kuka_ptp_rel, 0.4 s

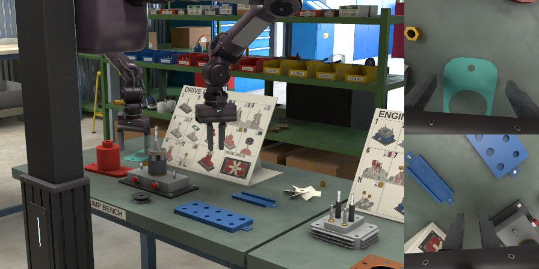R joints 83 58 -124 126 -57 -26 96, 285 -220 163, 0 0 -100, -83 56 0, 20. L joints 69 46 -121 82 -43 -9 143, 416 295 36, 0 0 -100, -28 96 0, 99. Torso joints 920. Base. Camera -908 -1270 574, 71 66 -23, 68 -74 -1

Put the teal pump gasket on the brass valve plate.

L: PTP_REL {A1 -3.26, A2 -2.68, A3 0.29, A4 -4.69, A5 2.22, A6 0.72, A7 -0.98}
